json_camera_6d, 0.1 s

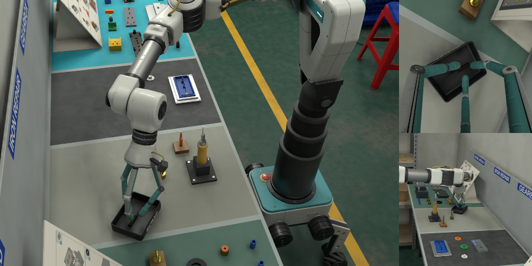R -170 207 1119, -17 92 34, -96 -7 -28, 24, tips 0 -19 200, 16 9 200, -16 9 199. Camera 973, 3 -72 -69
{"arm": {"position": [-0.170, 0.207, 1.119], "rotation": [0.237, 0.374, -0.897, -0.956, -0.072, -0.283], "gripper": 0.024, "thumb": [0.000, -0.019, 0.200], "index": [0.016, 0.009, 0.200], "middle": [-0.016, 0.009, 0.199]}}

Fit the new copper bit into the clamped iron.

{"arm": {"position": [-0.159, 0.167, 1.114], "rotation": [0.276, 0.415, -0.867, -0.949, -0.025, -0.315], "gripper": 0.024, "thumb": [0.000, -0.019, 0.200], "index": [0.016, 0.009, 0.200], "middle": [-0.017, 0.010, 0.199]}}
